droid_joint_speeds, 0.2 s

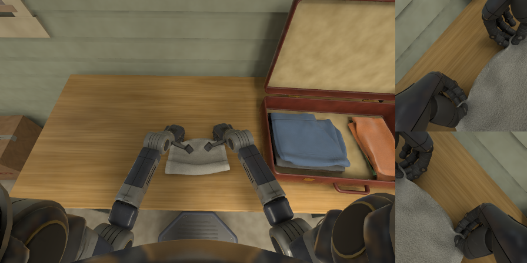R joints 32 6 -52 79 4 -46 1, 479 -85 814, 0 0 -100, 95 31 1, 1, tips 16 42 122, 21 58 125, 4 58 124, -12 54 122, -28 56 109. L joints -2 2 -12 81 3 -46 -4, 469 91 814, 1 0 -100, -96 29 -1, 1, tips 16 -43 121, 21 -60 125, 4 -59 125, -13 -55 122, -28 -57 110. Torso joints 716. Base. Head 1 60. Camera 98 1 1560, 50 1 -87, 2 -100 0

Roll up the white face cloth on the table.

[0.00, 0.01, 0.00, 0.03, 0.00, -0.03, 0.00, 1.00, 0.000, 0.000, 0.000, 0.000, 0.000, 0.000, 0.000, 0.000, 0.000, 0.000, 0.000, 0.000, 0.000, 0.000, 0.000, 0.01, 0.01, 0.01, 0.03, 0.01, -0.04, -0.01, 1.00, 0.000, 0.000, 0.000, 0.000, 0.000, 0.000, 0.000, 0.000, 0.000, 0.000, 0.000, 0.000, 0.000, 0.000, 0.000, 0.000, 0.000, 0.000, 0.00, 0.00, 0.00]
